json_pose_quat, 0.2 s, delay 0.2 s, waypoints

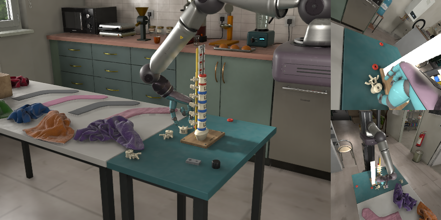R 536 -126 53, -12 2 -99, -72 -69 7, 24, tips 15 20 125, 15 74 125, 6 44 75, -10 40 66, -21 39 60. Base. Camera -64 1127 561, 45 -83 -32, -88 -47 -1
{"arm": {"position": [0.536, -0.126, 0.053], "rotation": [0.015, 0.917, -0.394, -0.058], "gripper": 0.024, "thumb": [0.015, 0.020, 0.125], "index": [0.015, 0.074, 0.125], "middle": [0.006, 0.044, 0.075], "ring": [-0.010, 0.040, 0.066], "little": [-0.021, 0.039, 0.060]}, "base": [0.000, 0.000, 0.000]}

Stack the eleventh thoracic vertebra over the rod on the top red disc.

{"arm": {"position": [0.537, -0.126, 0.052], "rotation": [0.012, 0.918, -0.393, -0.056], "index": [0.014, 0.074, 0.125], "ring": [-0.010, 0.040, 0.067]}}
